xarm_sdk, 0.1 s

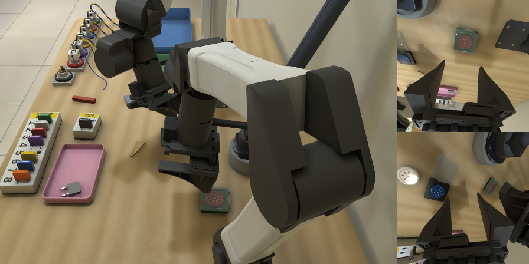R 156 -56 95, -30 34 -89, -61 65 46, 60. L 108 114 91, 14 -2 -99, 6 100 -1, 75. Camera 153 561 600, -4 -74 -67, -100 4 2
right.set_servo_cartesian([155.5, -55.6, 95.4, 152.8, 0.7, -136.9])
right.set_gripper_position(681)
left.set_servo_cartesian([108.3, 114.3, 91.2, -179.3, 8.2, 176.8])
left.set_gripper_position(849)

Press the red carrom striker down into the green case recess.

right.set_servo_cartesian([155.5, -55.6, 95.3, 152.8, 0.7, -136.9])
right.set_gripper_position(680)
left.set_servo_cartesian([106.8, 115.8, 96.4, -179.4, 8.1, 176.7])
